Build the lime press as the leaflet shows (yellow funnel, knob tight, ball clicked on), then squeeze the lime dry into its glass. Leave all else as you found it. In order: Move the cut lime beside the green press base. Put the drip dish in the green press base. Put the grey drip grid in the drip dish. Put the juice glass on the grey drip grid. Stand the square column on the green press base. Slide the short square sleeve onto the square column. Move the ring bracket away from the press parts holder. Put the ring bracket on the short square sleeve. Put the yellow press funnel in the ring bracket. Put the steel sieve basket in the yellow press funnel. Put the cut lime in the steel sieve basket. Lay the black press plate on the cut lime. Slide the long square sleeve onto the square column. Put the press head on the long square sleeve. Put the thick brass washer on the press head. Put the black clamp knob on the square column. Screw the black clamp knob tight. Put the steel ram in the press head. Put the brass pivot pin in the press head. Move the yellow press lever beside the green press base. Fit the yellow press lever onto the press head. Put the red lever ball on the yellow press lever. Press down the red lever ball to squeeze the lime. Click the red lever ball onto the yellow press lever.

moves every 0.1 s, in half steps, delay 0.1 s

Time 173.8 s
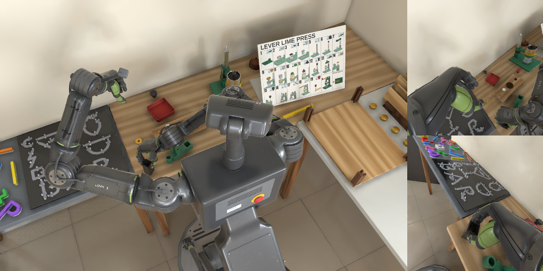C556 R435808428487596476413500550025t515525624i524565626m507565625r490540563l479540557e523765477 L426723448525597504516500401035t516479625i521428625m505428625r487428622l473425609e388733382

R522438524500504500500r500500497l500500498
R538442549500510500500
R550450564500512500500i499489496r500501497l500501498
R556454573500512500500
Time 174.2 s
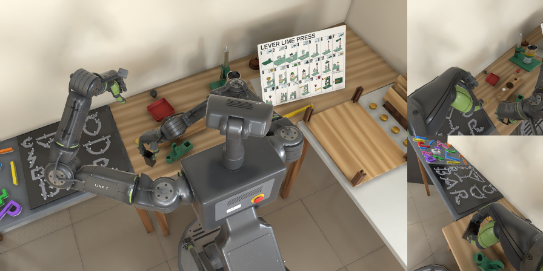C556 R439797434486596477415500553025t515525624i523564626m506565625r490540560l479540554e527759481 L426723448525597504516500401035t516479625i521428625m505428625r487428622l473425609e388733382

R557456575500512500500
R556456573500512500500r499501498l500501498e572474528
R556456573500514500500e573472524
R556456573500514500500e568476517
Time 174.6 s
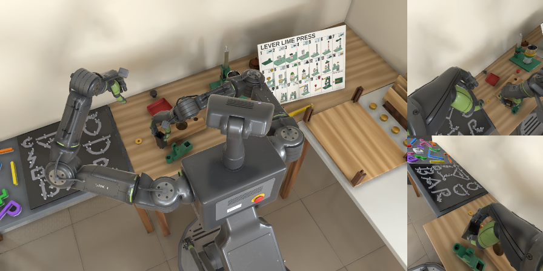C556 R451787451484596478420500561025t515525624i524564625m506565625r490541557l479541552e543754488 L426723448525597504516500401035t516479625i521428625m505428625r487428622l473425609e388733382

R556458573502512500500r500502499e571478514
R556458573502512500500
R557454575500514500500
R556458573500514500500
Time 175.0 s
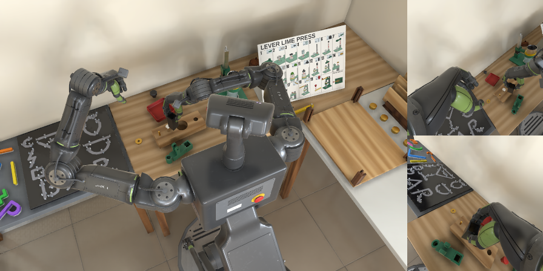C556 R463778467481596481427500568025t515525624i524564625m506565625r490543556l478541551e559749491 L426723448525597504516500401035t516479625i521428625m505428625r487428622l473425609e388733381

R556456573500514500500
R556458573500514500500
R554458573502512500500
R557456575502512500500
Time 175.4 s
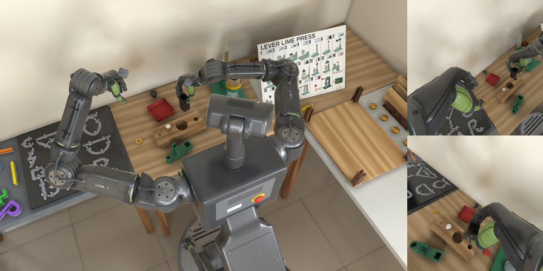C556 R474769484479596482435500576025t515525624i524564625m506565625r490543556l478541551e573746491 L426723448525597504516500401035t516479625i521428625m505428625r487428622l473425609e388733381

R557456575500514500500
R556456573500514500500e543480490
R556458573500514500500
R556456573502514501500
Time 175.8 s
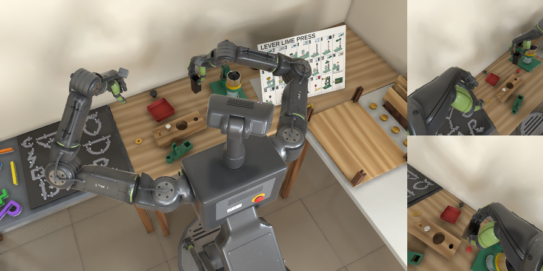C556 R486760501478596485443500582025t515525624i524564625m506565625r490543556l478541551e583742489 L426723448525597504516500401035t516479625i521428625m505428625r487428622l473425609e388733381

R556456573502514501500
R556458573500514500500
R554458573500512500500
R554456573502512500500
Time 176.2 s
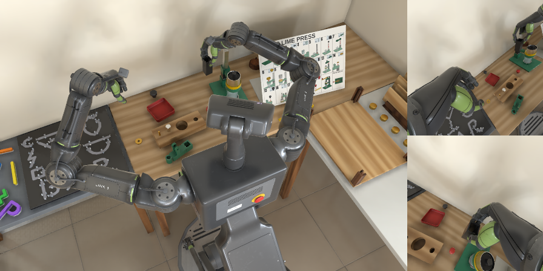C556 R498751518476596487452499588025t515525624i524564625m506565625r490543556l478541551e589740487 L426723448525597504516500401035t516479625i521428625m505428625r487428622l473425609e388733382

R556456573502514500500
R556458571502514500500e505476495
R553462568502514500500
R548468563500512500500
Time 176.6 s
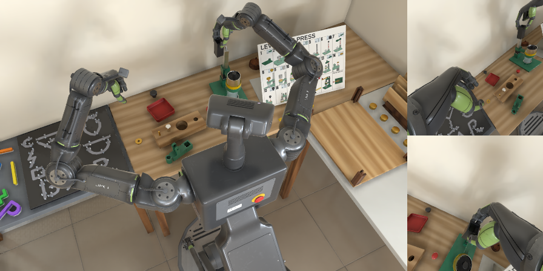C556 R510742535475596490460499592025t515525624i524564625m506565625r490543556l478541551e590735486 L426723448525597504516500401035t516479625i521428625m505428625r487428622l473425609e388733382

R530492540500508500500
R515514519
R505514505502502500500
R502504500
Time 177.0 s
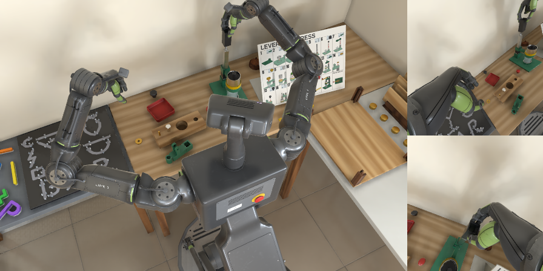C556 R517740545475596492466499594025t515525624i524564625m506565625r490543556l478541551e590734486 L426723448525597504516500401035t516479625i521428625m505428625r487428622l473425609e388733381

hold
hold
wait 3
R499496496
hold
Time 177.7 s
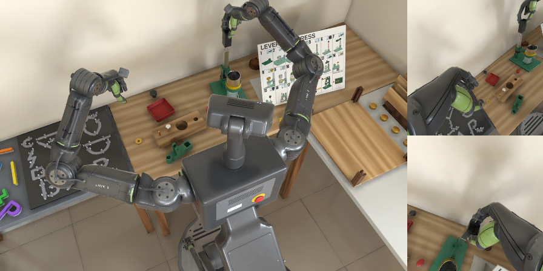C556 R517741545475596492467499594025t515525624i524564625m506565625r490543556l478541551e590735486 L426723448525597504516500401035t516479625i521428625m505428625r487428622l473425609e388733381

hold
hold
R500510498498500500500
R498522500496500501500
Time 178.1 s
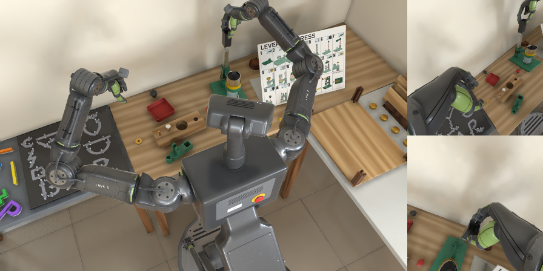C556 R517741545475596492467499594025t515525624i524564625m506565625r490543556l478541551e590734486 L426723448525597504516500401035t516479625i521428625m505428625r487428622l473425609e388733381

R499528502496500501500
R499526502496502501500
R500520500
R500516498
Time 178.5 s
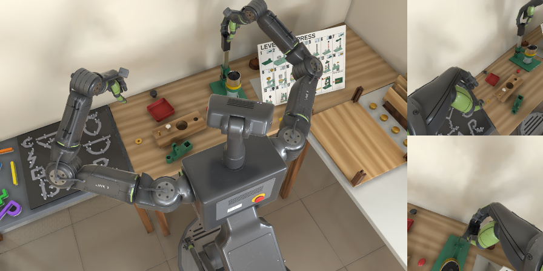C556 R516747546474596489467502595025t515525624i524564625m506565625r490543556l478541551e590737486 L426723448525597504516500401035t516479625i521428625m505428625r487428622l473425609e388733381

R501512498
R501508498
hold
R500500498
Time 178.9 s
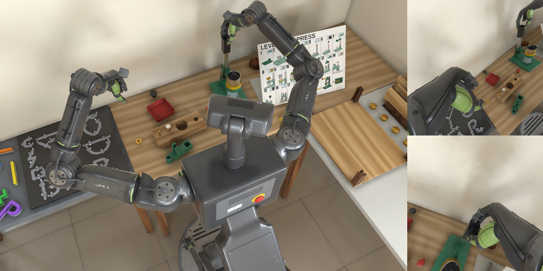C556 R517750546474596490467502595025t515525624i524564625m506565625r490543556l478541551e591739486 L426723448525597504516500401035t516479625i521428625m505428625r487428622l473425609e388733381

hold
hold
hold
R501520498
R500542498
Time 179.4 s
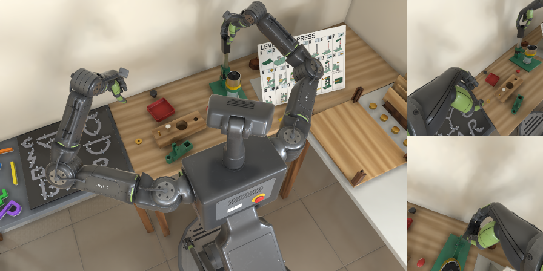C556 R516751546474596490467501595025t515525624i524564625m506565625r490543556l478541551e591739486 L426723448525597504516500401035t516479625i521428625m505428625r487428622l473425609e388733381

R500554500
R502554500
R501554498e515522494
R500552498e515516494
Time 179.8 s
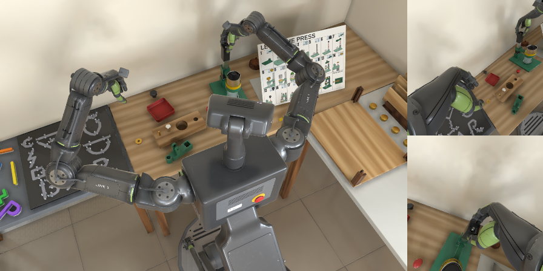C556 R516763546474596489467502595025t515525624i524564625m506564625r490543556l478541551e594745486 L426723448525597504516500401035t516479625i521428625m505428625r487428622l473425609e388733381

R500546498
R500536498
R500526498
R500516498
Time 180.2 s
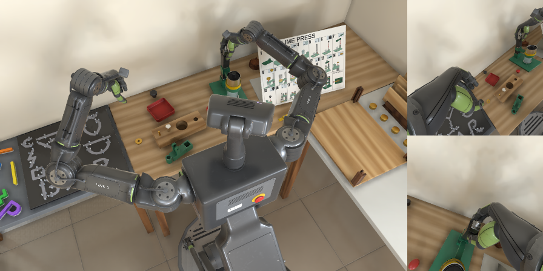C556 R516773546474596489467502595025t515525624i524564625m506564625r490543556l478541551e597748484 L426723448525597504516500401035t516479625i521428625m505428625r487428622l473425609e388733381

hold
hold
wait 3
Rt501511497i499494498m500495498
R500498498t501500500i500499500m500499500
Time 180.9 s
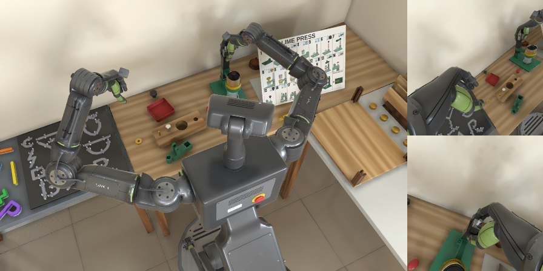C556 R516774546474596489467502595025t515525624i524564625m506564625r490543556l478541551e597749484 L426723448525597504516500401035t516479625i521428625m505428625r487428622l473425609e388733381

Rt500498500i500502500m500502500
Rt500497500i500505500m500505500
R501496498t500491500i500513500m500513500r500499502l500499501
R502492500t500490500i500512500m500512500r500496503l501497503
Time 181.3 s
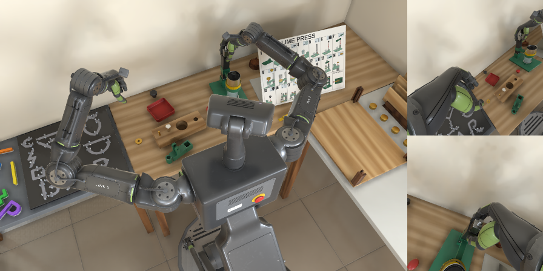C556 R516774546474596489467502594032t515521624i524567625m506568625r490543556l478541551e597749484 L426723448525597504516500401035t516479625i521428625m505428625r487428622l473425609e388733381

R509472502t500495500m500508500r500499505l501498505
R513452503t501500500r500499504l500499503
R515448503t500502500r500501505l500500502
R513460501r500499505l500500502
